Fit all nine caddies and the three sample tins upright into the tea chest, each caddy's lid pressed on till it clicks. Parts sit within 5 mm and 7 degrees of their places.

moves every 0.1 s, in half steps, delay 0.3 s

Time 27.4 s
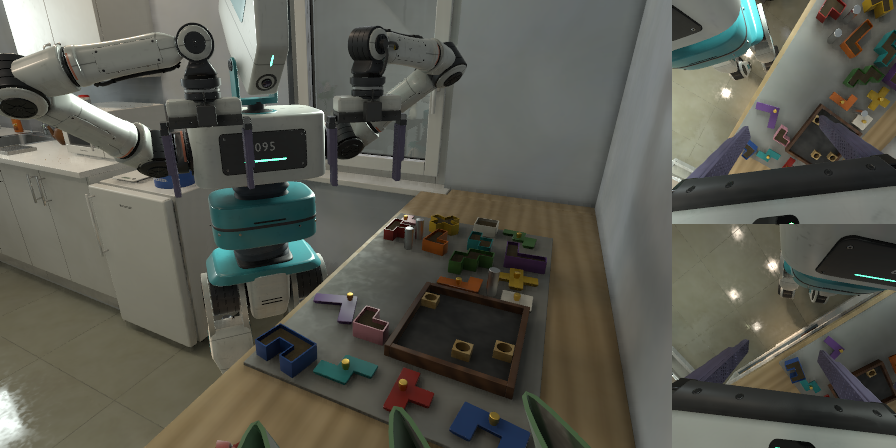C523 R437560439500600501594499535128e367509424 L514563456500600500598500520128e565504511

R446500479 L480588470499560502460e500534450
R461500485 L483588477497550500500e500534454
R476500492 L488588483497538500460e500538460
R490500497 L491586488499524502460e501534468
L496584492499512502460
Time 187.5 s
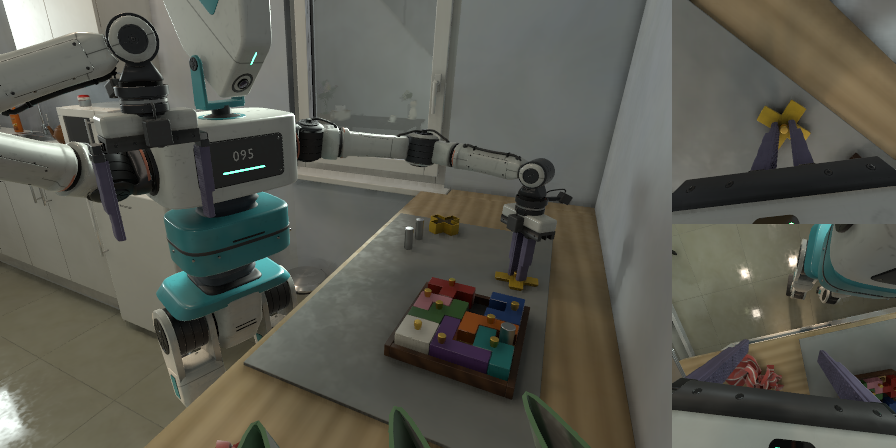C523 R432560396500600501576499565128e366518369 L612628470499600500528501404019e557557520

L499486502
L497468508500496500500
L492442524500490500500
L484424543500486500500
L475430569500478500500
L466448590500470500500
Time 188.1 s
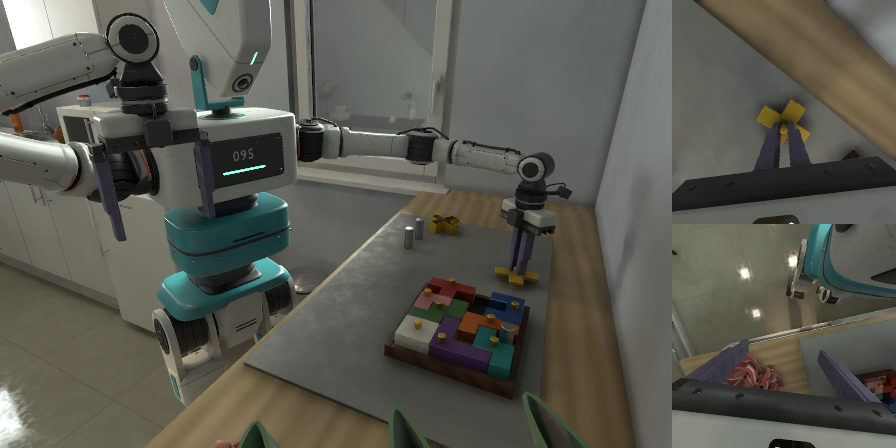C523 R432560396500600501576499565128e366518369 L611625471499600500529501404013e557556522

L461474606500464503500
L458492614500462503500
L456500617500460503500
L456500617500460503500
L457500618500460503500
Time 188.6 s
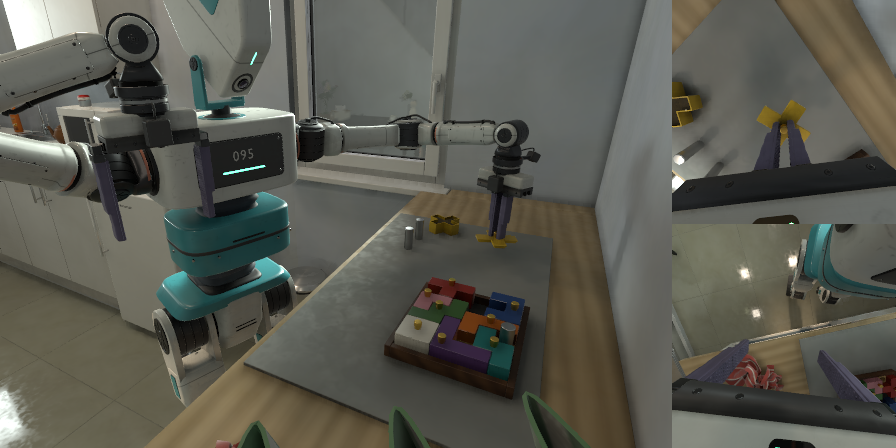C523 R432560396500600501576499565128e366518369 L603610494500600500554500416013e552551544

L457500618500460503500e430484582
L458500614500460503500e428490571
L461500604500464500500e428496561
L467502586502472501500e442492543
L477502566502478501500e458494528
